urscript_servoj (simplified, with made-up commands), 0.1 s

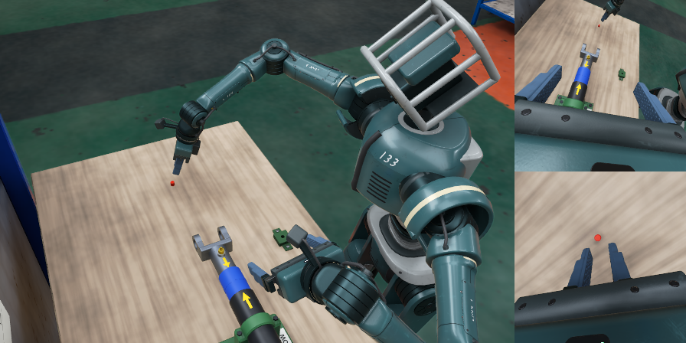R joints 105 47 -122 82 -90 59 46, 589 -333 72, 30 -7 -95, -18 -98 2, 26. L joints 53 67 -10 102 -55 91 -28, 413 281 358, 23 -82 -52, -95 -32 7, 110. Torso joints 486. Base. Camera 573 798 1021, -15 -74 -66, -98 19 2
right: servoj([1.8369, 0.8147, -2.1335, 1.4271, -1.5762, 1.0279, 0.8028])
right: rq_move(195)
left: servoj([0.9199, 1.1617, -0.1778, 1.7817, -0.9668, 1.5824, -0.4926])
left: rq_move(0)
set_torso([0.486])
set_base([0.000, 0.000, 0.0000])

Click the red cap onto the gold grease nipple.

right: servoj([1.8013, 0.8078, -2.1385, 1.4217, -1.5990, 0.9937, 0.8212])
left: servoj([0.9183, 1.1622, -0.1768, 1.7818, -0.9661, 1.5821, -0.4935])
set_base([0.000, 0.000, 0.0002])
